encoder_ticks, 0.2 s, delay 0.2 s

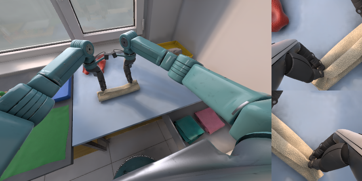R joints 82 13 -58 56 62 -101 33, 580 -129 757, -70 2 -72, 72 4 -69, 0, tips 16 39 125, 21 52 126, 4 51 125. L joints 87 -2 -65 40 64 -96 37, 581 30 757, -70 -2 -72, -72 3 69, 0, tips 13 -41 124, 22 -52 126, 5 -48 124. Torso joints 163. Base. Head -20 54. Camera 202 -25 1204, 55 -20 -81, -34 -94 0
2979,2200,1389,2680,2755,897,2429,0,16,39,125,21,52,126,4,51,125,3041,2021,1314,2498,2780,957,2467,0,13,-41,124,22,-52,126,5,-48,124,163,0,0,2048,1819,2668

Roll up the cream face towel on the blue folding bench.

3010,2163,1383,2581,2745,923,2379,0,16,56,120,20,42,122,4,48,123,3097,1949,1257,2307,2838,1015,2372,0,17,-54,119,20,-40,121,4,-46,123,163,0,0,2048,1820,2668
